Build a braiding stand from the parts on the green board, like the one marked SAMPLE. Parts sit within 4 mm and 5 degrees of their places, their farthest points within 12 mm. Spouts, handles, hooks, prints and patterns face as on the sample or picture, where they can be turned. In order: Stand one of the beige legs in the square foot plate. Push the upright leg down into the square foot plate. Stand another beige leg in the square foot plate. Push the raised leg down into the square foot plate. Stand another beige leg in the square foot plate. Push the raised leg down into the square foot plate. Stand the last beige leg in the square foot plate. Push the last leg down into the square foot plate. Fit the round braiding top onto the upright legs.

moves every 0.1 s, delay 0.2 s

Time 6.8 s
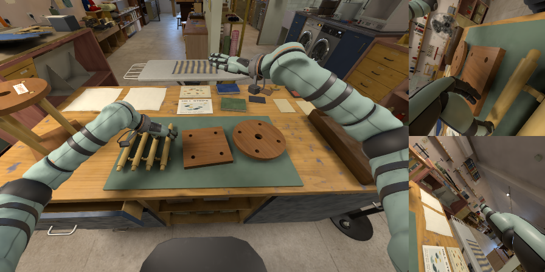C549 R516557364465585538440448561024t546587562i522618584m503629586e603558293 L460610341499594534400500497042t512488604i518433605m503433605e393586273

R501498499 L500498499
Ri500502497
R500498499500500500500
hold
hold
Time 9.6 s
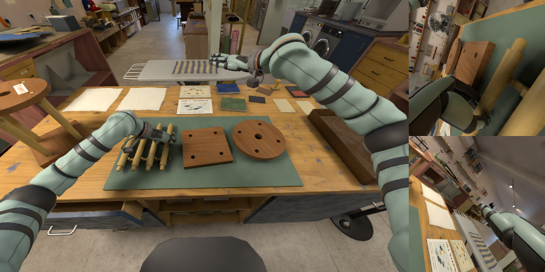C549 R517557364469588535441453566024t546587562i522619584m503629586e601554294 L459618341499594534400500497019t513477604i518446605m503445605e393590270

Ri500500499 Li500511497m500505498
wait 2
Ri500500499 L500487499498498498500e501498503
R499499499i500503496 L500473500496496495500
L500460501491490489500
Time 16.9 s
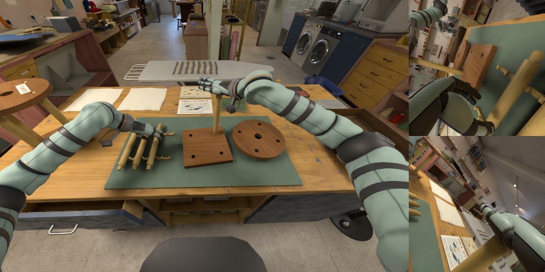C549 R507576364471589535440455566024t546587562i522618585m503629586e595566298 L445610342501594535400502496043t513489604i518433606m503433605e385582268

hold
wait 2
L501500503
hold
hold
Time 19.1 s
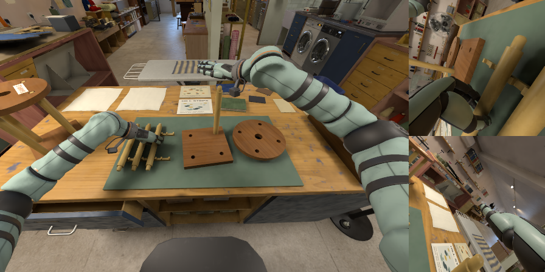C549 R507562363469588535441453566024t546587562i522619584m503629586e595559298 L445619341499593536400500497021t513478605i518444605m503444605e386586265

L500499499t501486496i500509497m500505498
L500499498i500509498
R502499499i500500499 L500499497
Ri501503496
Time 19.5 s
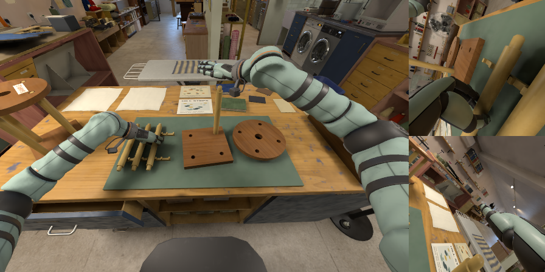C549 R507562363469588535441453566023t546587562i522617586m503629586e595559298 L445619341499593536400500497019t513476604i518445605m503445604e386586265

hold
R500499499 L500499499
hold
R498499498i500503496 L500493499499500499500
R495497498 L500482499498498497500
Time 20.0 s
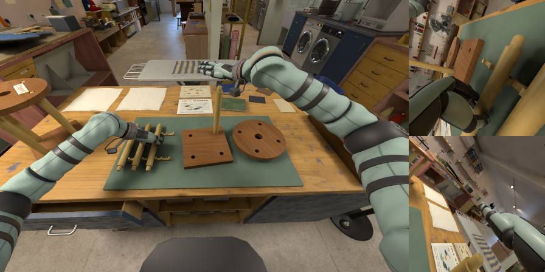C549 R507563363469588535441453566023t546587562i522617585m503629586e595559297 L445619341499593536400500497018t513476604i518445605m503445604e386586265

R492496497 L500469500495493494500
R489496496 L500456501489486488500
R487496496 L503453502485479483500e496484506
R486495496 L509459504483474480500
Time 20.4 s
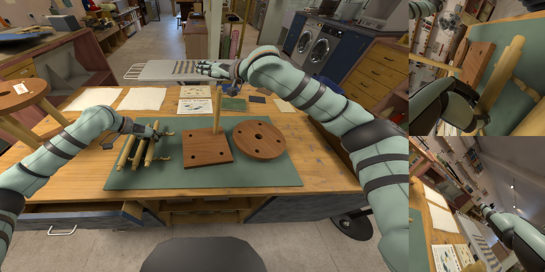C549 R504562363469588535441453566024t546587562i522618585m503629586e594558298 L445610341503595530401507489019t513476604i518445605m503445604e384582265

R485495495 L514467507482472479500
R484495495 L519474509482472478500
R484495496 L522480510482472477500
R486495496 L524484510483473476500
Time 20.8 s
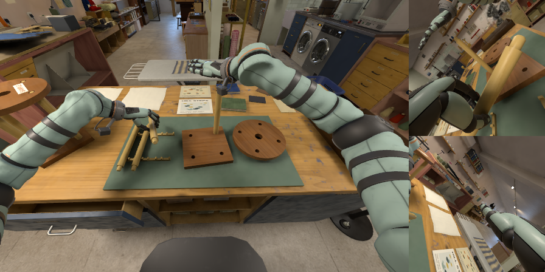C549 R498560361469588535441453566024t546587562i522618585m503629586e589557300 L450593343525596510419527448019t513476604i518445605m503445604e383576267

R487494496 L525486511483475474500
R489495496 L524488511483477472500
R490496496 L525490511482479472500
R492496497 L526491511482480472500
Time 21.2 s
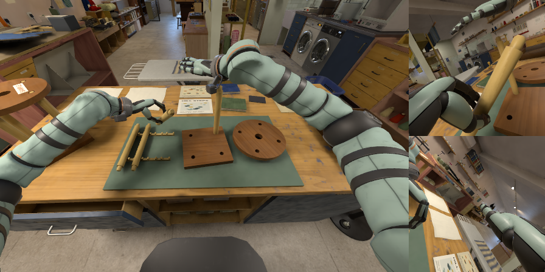C549 R491559360469588535441453566024t546587562i522618584m503629586e584556303 L461586348558582502458532415019t513476604i518445605m503445604e385577269

R493497498 L527494509483481474500
R494497497 L529498506484484478500e520522506
R496497497 L529502503487486483500
L526504501490489487500
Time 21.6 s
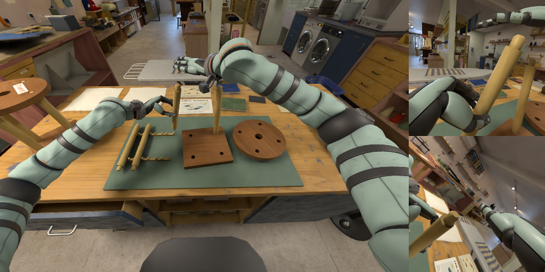C549 R487558359469588535441453566024t546587562i522618584m503629586e580556304 L473583353585553505495516401019t513476604i518445605m503445604e389582271

L519503499493492492500
L509500498497496496500
hold
L500499499
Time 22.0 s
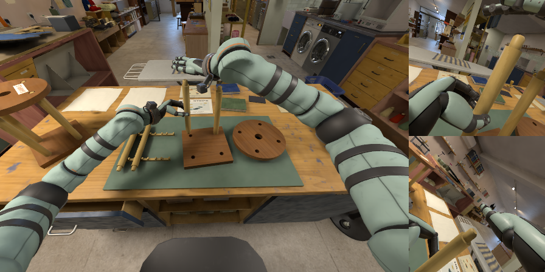C549 R486558359469588535441453566024t546587562i522619584m503629586e579555304 L482584354591539511511502401019t513476604i518445605m503445604e398592273

hold
R495502499 L500500499500500500500
R484508499 L501503499500500498500
R478514498 L501506499499500497500
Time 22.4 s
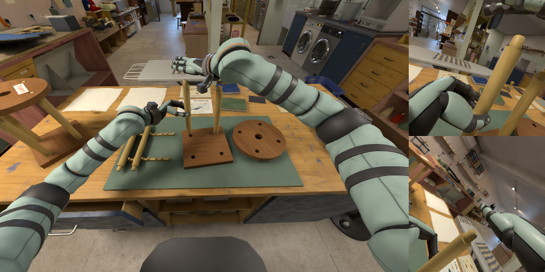C549 R486558359469588535441453566024t546587562i522619584m503629586e579555304 L483584354592538511512502401019t513476604i518445605m503445604e399593273

R481519498 L500505498
R489521498i500500499 L500503498500500500500
R496517498 L501502499
R500513498 L502501499
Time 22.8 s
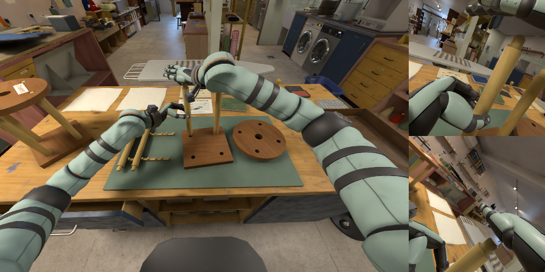C549 R478565359469588535441453566024t546587562i522619584m503629586e573559305 L483587354593536511512500401019t513476604i518445605m503445604e400594272

R502510499i500500499 L501501498
R501507499i500503496 L501501498
R501505499 L500500499
R501503499 L500500499
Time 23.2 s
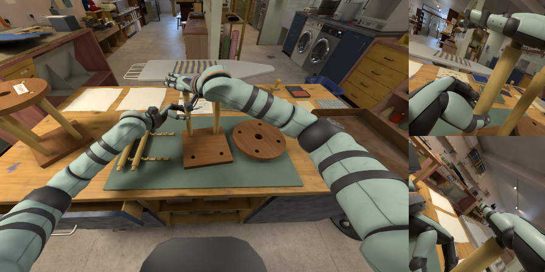C549 R477571359468588535441453566023t546587562i522616587m503629586e572564304 L483588354593536511512501401019t513476604i518445605m503445604e399595272

R501502499
hold
hold
hold
hold
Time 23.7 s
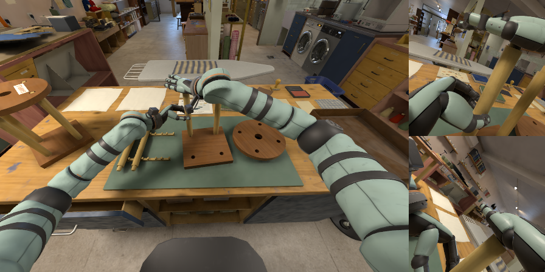C549 R477573359469588535441453566024t546587562i522618585m503629586e572565304 L483589354593536511512501401019t513476604i518445605m503445604e399595272

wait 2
L501497500
hold
L500498499
hold
Lt501492498i500505498m500502499
R500501499 Lt500499500i500501500m500501500
Ri501503497 Lt500501500i500499500m500499500
R501502499 Lt500502500i500498500m500498500
L501499499t500502500i500498500m500498500
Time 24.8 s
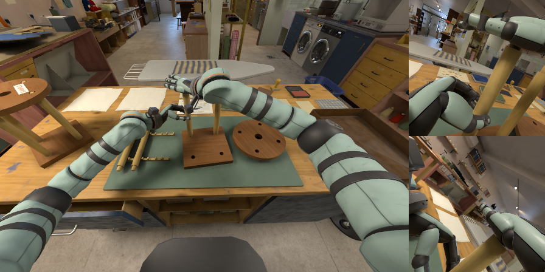C549 R477573359469588535441453566024t546587562i522618585m503629586e572565304 L483589354593536511512501401020t512478604i518445605m503444605e399595272

R501502499 Lt500502500i500497500m500497500
R500503500i500500499 L495499499502502502500t500507500i500492500m500492500
R500503500 L484498498505506506500t501509500i500490500m500491500
R500504499 L473498496510510512500
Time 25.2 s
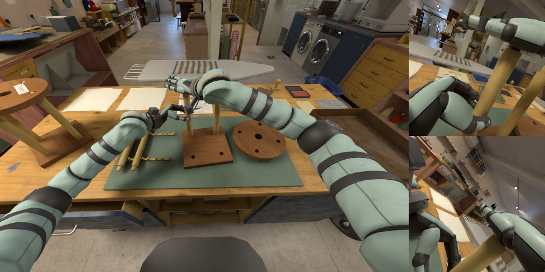C549 R477573359469588535441453566025t546587562i523621582m503629586e572565304 L482589354592537511511501401025t512480604i518442605m503442605e399595272

R500506499 L465499493515514518500m501496501
R501507499 L464499492518516522500e477476492
R501507500 L468501490520517526500
R501507500 L473503489521517529500
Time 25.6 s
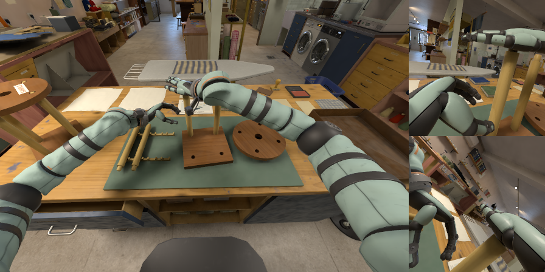C549 R477575359469588535441453566025t546587562i523620581m503629586e572566304 L469589352584554504493519402042t513488604i518433605m503433605e389585270

R501507500 L476504489521517530500
R501507499 L477505488519518529500
R501509500 L476505489517521528500
R501511500 L475506490516523527500
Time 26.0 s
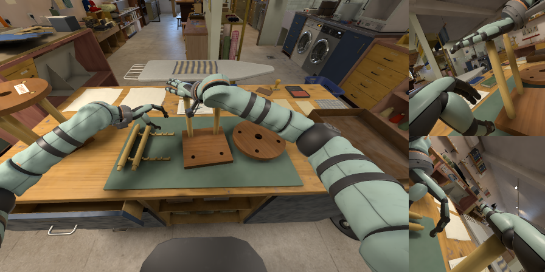C549 R477576359469588535441453566025t546587562i523620581m503629586e572567304 L456592348555583508457536417043t513488604i518433605m504433606e383578266

R500512501 L474507491515526526500
R500514502 L474510492514528524500
L475514493514528521500
R500515502 L477519494513526519500
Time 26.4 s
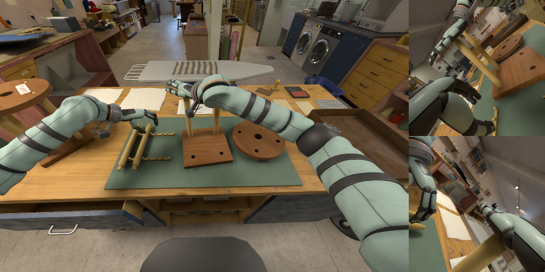C549 R478577360470589535440454566025t546587562i523620581m503629586e572567305 L444596344523596516418528449043t513488604i518433605m504433606e380574265

L481523496512523517500
L485524498511518514500
R500516503 L490522499509512511500
L495515500506507508500
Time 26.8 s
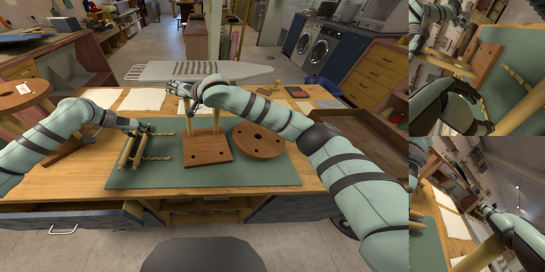C549 R478577360470589534440454566025t546587562i523620581m503629586e572567305 L434605342505595530401509487043t513488604i518433605m504433606e379575264

L498506501503504504500
L500501501
hold
hold
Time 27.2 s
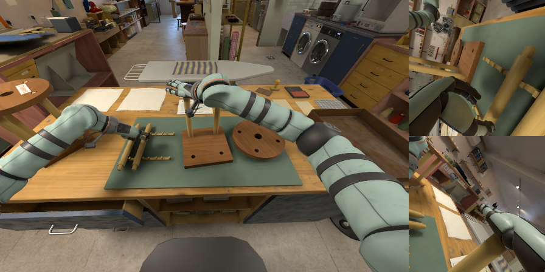C549 R478577360470589534440455566025t546587562i523620581m503629586e572567306 L431611342499593537400500498043t513488604i518433605m504433606e379578262

hold
hold
L501500503
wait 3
R500510502 L500507501t500494500i500504500m500505500
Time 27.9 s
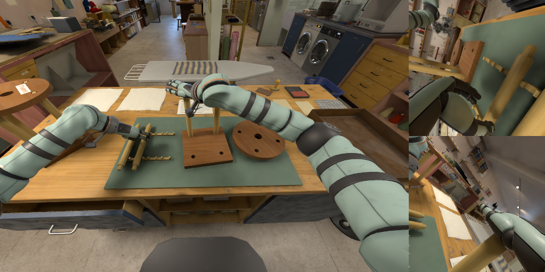C549 R478577360470589534440455566025t546587562i523620581m503629586e572567306 L431611342499593537400500497043t513488604i518433605m504433606e380578263

R501504501 L500515501i500505500
R501499501 L501516501i500505500m500506500
R500494500 L501512500t500496500i500505500m500506500
R501484499 L501507498t500496500i500505500m500506500
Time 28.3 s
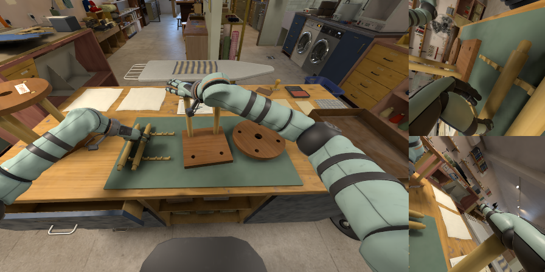C549 R478576359470589534440455566025t546587562i523620581m503629586e572566305 L431615342499593537400500497035t513484604i518436605m504437606e380580261

R501474497 L501502497i500505500m500506500
R501469497 L501500497t500496500i500505500m500506500
R502472498 Lt500496500i500505500m500506500
R501482499 Lt500496500i500505500m500501499
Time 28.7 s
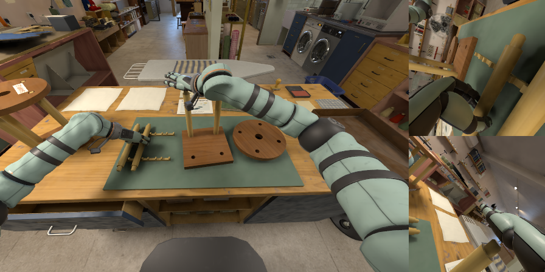C549 R478569359469588535441453566025t546587562i523620581m503629586e572563304 L431619341499593537400500497025t513480604i518442605m504443606e381582260

Lt500498500i500501500
L500500500t500495499i500503499m500504498
R501500499 Lt501490497i500507498m500507498
Lt501486496i499510497m500508498
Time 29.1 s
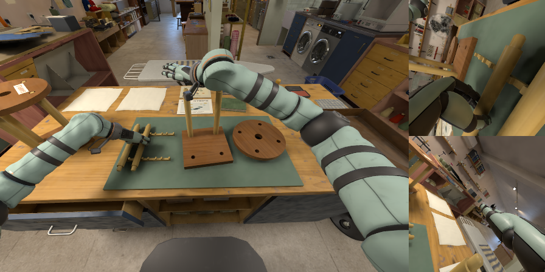C549 R478563359469588535441453566025t546587562i523620581m503629586e572559305 L431619341499593537400500497021t513478605i518444606m504444605e381582260

hold
R502499498 L501497499500499500500t501486496i499510497m500508498
R508498495 L500487499498498498500
R515497491 L500475499496495496500
R522496487e522498495 L502463499492489490500
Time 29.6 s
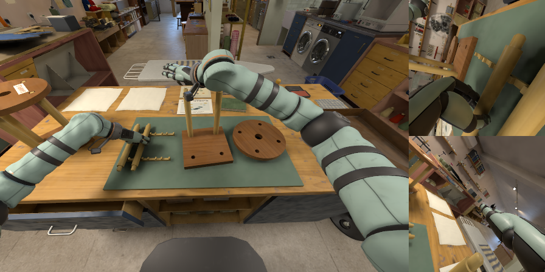C549 R478563358469588535441453566025t546587562i523620581m503629586e572559305 L431618341499593536400501496018t513477604i517446605m503445606e381582260

R526496484 L505454499488484485500
R530496482 L515457498486479481500
R533495481 L527464496486475478500
R534495480 L539472493486473476500
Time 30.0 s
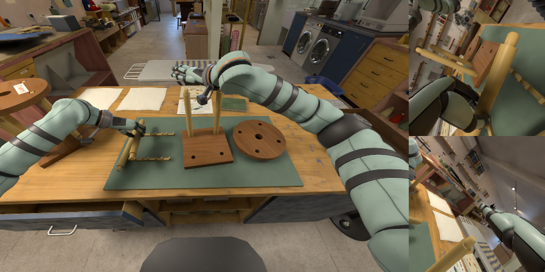C549 R488562353468588536441452566025t546587562i523620581m503629586e581559303 L433602341510597524404516476018t514477604i517446605m503446606e378575261

R534495480 L549478491486474475500
R533495480 L555483490486476476500
R532495481 L558487490486477476500e510512511
R530496483 L560489490485480476500e517522515
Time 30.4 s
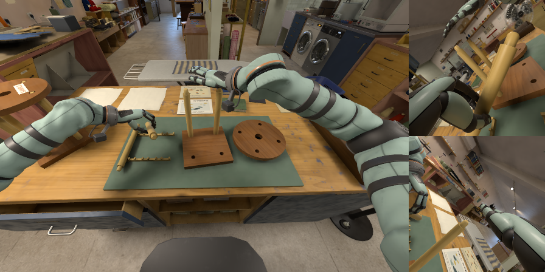C549 R502560345468588536441452565025t546587562i523620581m503629586e596558297 L452591338537592513431536437018t514477604i517446605m503446606e377572260

R527496485 L560490489485483476500e527532519
R523496486 L561490490484484477500t499485496m501506498e537540520
R519497488 L560490490482485478500e547544521
R515497490 L559491491482486478500
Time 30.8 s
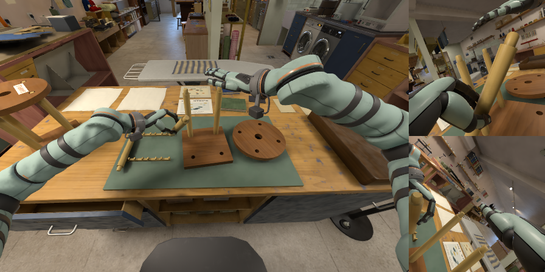C549 R514558338468588536441452566025t546587562i523620581m503629586e608556289 L478586334564576508467537413018t514477604i517446605m503446606e383580266

R511498492 L557494492482486479500
R506498496 L550498493484487482500
L542501495486488485500
L532503496489490488500
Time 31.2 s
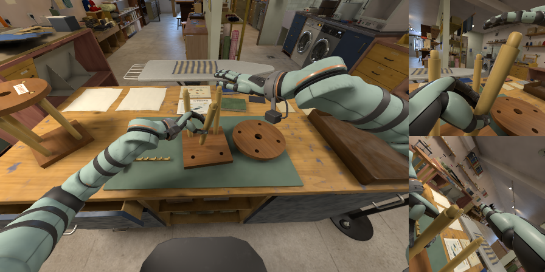C549 R520558335468588535441453566025t546587562i523620581m503629586e614554283 L504583331584554506496517402018t512477605i517446605m504446606e406598274

L523504497493492491500
L512502498497495495500
hold
hold
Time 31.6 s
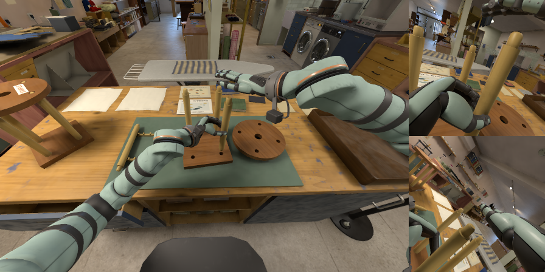C549 R520558335468588535441453566025t546587562i523620581m503629586e615553282 L517584330591541511511502401018t512477605i517446605m504446606e425609272

hold
hold
R499498498
L498499497
R498498499
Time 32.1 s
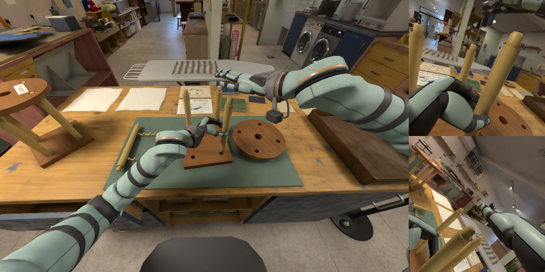C549 R520558335468588535441453566025t546587562i523620581m503629586e615554282 L517584330591540512512502401018t512477605i517446605m504446606e427610272

hold
hold
hold
R488505498 L499501499498500502500t502485495i500508497
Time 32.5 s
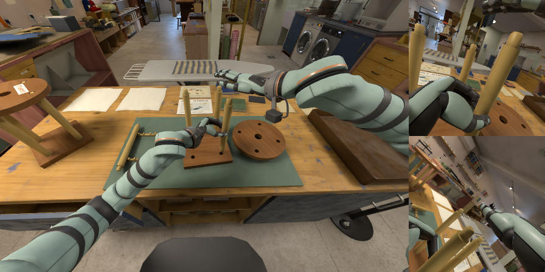C549 R520558335468588535441453566025t546587562i523620581m503629586e615553283 L517584330591540512512502401018t512477605i517446605m504446606e427610271

R477512498 L500504499497500503500
R477518499 L499505500
R484521499 L499504500499500500500
R493519498 L499502499
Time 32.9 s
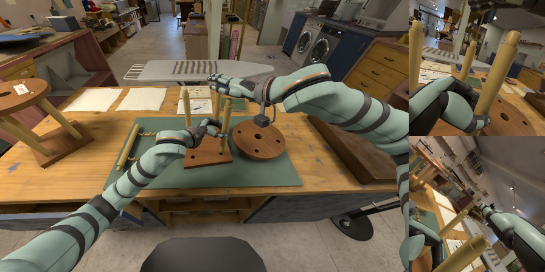C549 R514562335468588535441453566025t546587562i523620581m503629586e611556286 L517586330590543510512500401018t513477604i517446605m504446606e427610272

R498515498 L500501498
R500512498 L500501498
R500509498 L500501498
R499506499 L499501499
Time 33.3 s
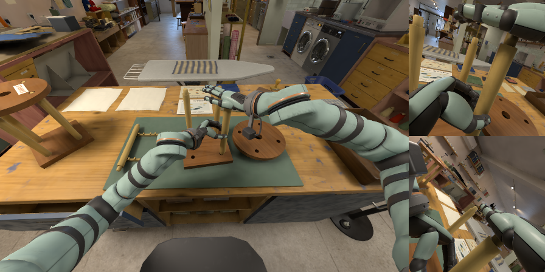C549 R511570335468588535441453566025t546587562i523620581m503629586e608563287 L517588330590543510512499401018t513477604i517446605m504446606e426610271

R499505499 L499500499500500500500
hold
hold
hold
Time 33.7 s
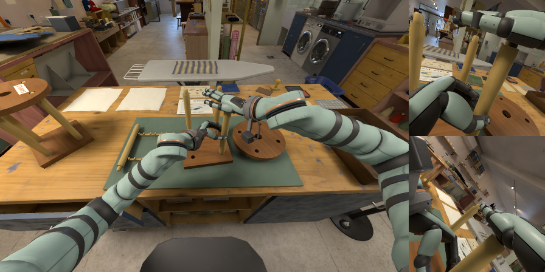C549 R511572335469588535441453566025t546587562i523620581m503629586e608565287 L517589330590543510512499401018t512477604i517446605m504446606e426611271

Lt501492498i500504499m500503499
R499502500 L499498499t500499500i500500501m500501500
Lt500501500i500499500m500499500
R499502499 L500499499t500502500i500498500m500498500
R500502499 L500499499t500502500m500498500
R500502499 L498499499t501502500i500497500m500497500
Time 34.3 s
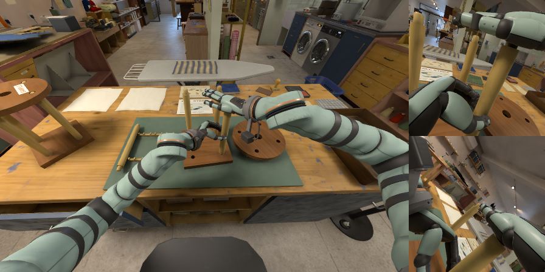C549 R511573335469588535441453566025t546587562i523620581m503629586e608565287 L517589330590543510512499401021t512479604i518445606m504445606e426611271

R500503499 L488498498503503503500t501507500i500491500m500490499
R500504499 L476498497506507507500t501508500i500490500m500489499
R500504499 L462498497509510510500t500507500m500492499
R500505499 L451498496512512512500i500496500
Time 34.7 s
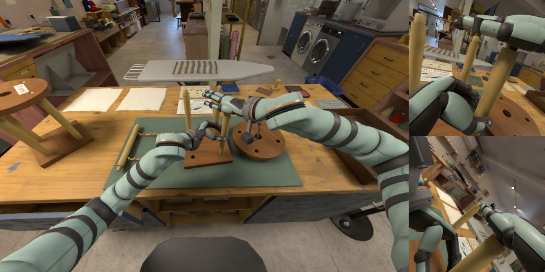C549 R511574335469588535441453566025t546587562i523620581m503629586e608566287 L515589330589545509510501400028t512481604i518441605m504441606e423610271

R500505499 L444499496516514515500i500498500
R500506499 L441500496519514518500
R500506499 L440501498521515520500
R501506499 L441502501521516521500
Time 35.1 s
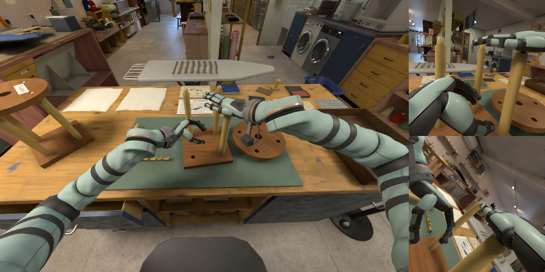C549 R512575334469588535441453566025t546587562i523620581m503629586e609567286 L495589328580559504491519402042t512488604i518434605m504433605e400599268

R501507500 L441504505520517522500
R501508500 L441505509519517523500
R500510501 L442505514518518524500e483466486
R500511501 L445505515516520525500e493487492
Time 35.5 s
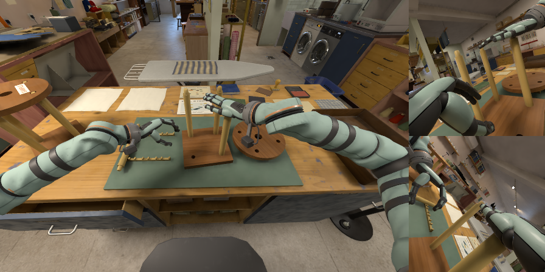C549 R512576335469588535441453566025t546587562i523620581m503629586e609567286 L469592329560580509459540418043t512488604i518433605m504433605e377576259

R501512501 L446507515515523525500
L447510515514525525500
R500513502 L451514514513525525500
L457517512512524523500
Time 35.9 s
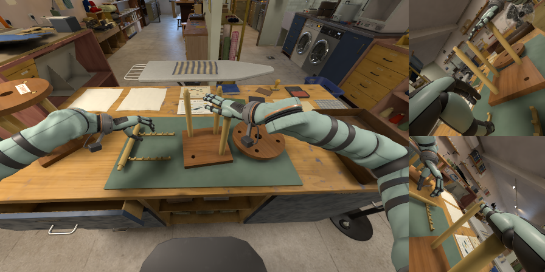C549 R512576335470589535440454566025t546587562i523620581m503629586e610567287 L442595335532593518425536445043t512488604i518433605m504433605e373567255

L467521509511521521500
L477524505511517518500
L486523502509513514500
L492518500507509510500
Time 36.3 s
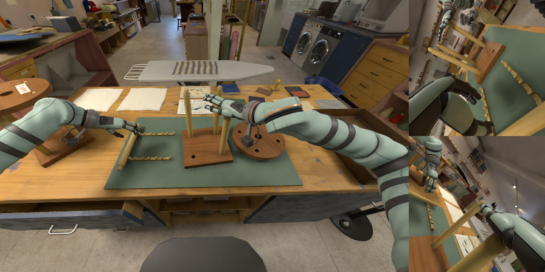C549 R512576335470589535440454566025t546587562i523620581m503629586e610567287 L422603340508595529403514481043t512488604i518433605m504433605e374569257

L497509500504505505500
L500502500
hold
hold
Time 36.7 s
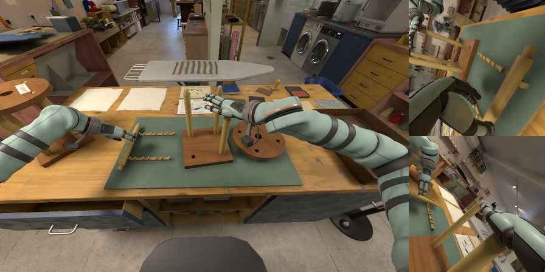C549 R512576335470589535440454566025t546587562i523620581m503629586e609567287 L417611341499592539400501497043t512488604i518433605m504433605e375572257

hold
hold
L503498502
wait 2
L501500501t500499500m500501500
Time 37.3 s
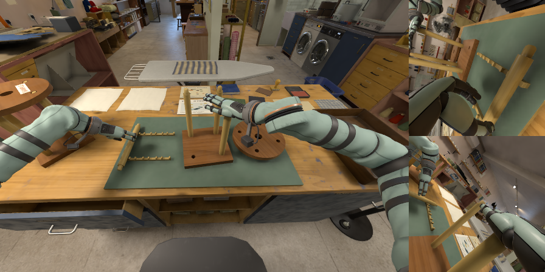C549 R512576335470589535440454566025t546587562i523620581m503629586e609567287 L417611341499592539400500497043t512488604i518433605m504433605e375572257

R500508502 L501507500t500495500i500505500m500505500
R500504502 L502514500
R500499501 L502515500t500495500i500505500m500505500
R501493500 L501512499t500496500i500505500m500505500
R501484499 L500507499t500496500i500505500m500505500
